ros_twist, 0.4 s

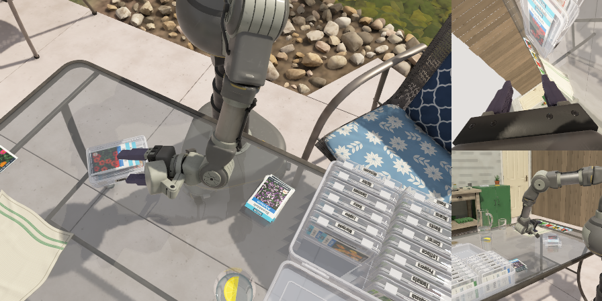R 427 -380 152, -40 -89 -22, 44 3 -90, 60. Camera 920 -267 905, -53 14 -84, 26 97 0

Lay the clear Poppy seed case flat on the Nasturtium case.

finished: true
